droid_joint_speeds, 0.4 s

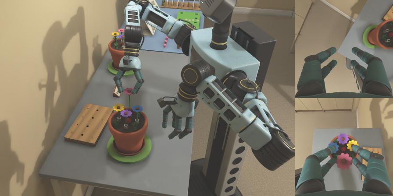R joints 120 46 -99 122 -74 58 -73, 425 -22 300, 27 48 -84, 86 -51 -1, 36, tips 19 -26 131, 19 27 131, -19 29 132, -19 -29 131. L joints 98 76 -59 131 -75 109 -33, 361 273 329, 26 0 -96, 0 -100 0, 35, tips 19 26 131, 19 -26 131, -19 -26 131, -19 26 131. Torso joints 681. Base. Camera 686 914 1038, -27 -73 -63, -94 34 0

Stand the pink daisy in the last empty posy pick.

[-0.01, -0.02, 0.00, -0.01, 0.00, 0.00, -0.01, 0.67, 0.000, 0.000, 0.000, 0.000, 0.000, 0.000, 0.000, 0.000, 0.000, 0.000, 0.000, 0.000, 0.00, 0.01, 0.00, 0.00, 0.00, 0.00, -0.01, 0.68, 0.000, 0.000, 0.000, 0.000, 0.000, 0.000, 0.000, 0.000, 0.000, 0.000, 0.000, 0.000, 0.000, 0.000, 0.000, 0.000]
